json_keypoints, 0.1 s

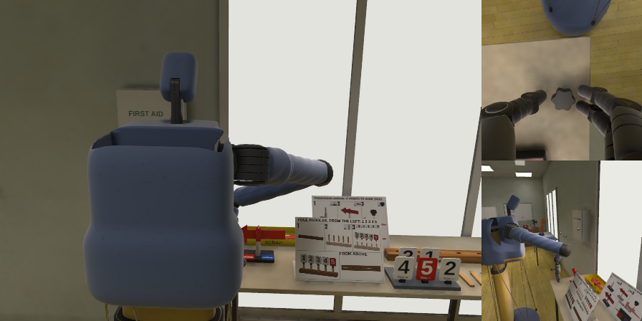R 538 -142 28, 0 -1 -100, 13 99 -1, 51, tips 0 -37 177, 15 36 178, -15 36 178. Base. Camera -1218 -273 1040, 97 5 -25, 5 -100 1
{"arm": {"points": [537.8, -141.0, 148.2, 533.3, -177.1, 28.5, 542.7, -106.4, 28.0], "thumb": [0.0, -37.5, 176.7], "index": [15.2, 36.4, 177.7], "middle": [-15.2, 36.4, 177.8]}, "base": [0.0, 0.0, 0.000]}

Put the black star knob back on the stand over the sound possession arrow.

{"arm": {"points": [537.9, -140.7, 147.9, 533.8, -174.6, 28.1, 542.6, -108.3, 27.8], "thumb": [0.0, -32.5, 176.7], "index": [15.2, 32.4, 177.8], "middle": [-15.2, 32.4, 177.8]}}
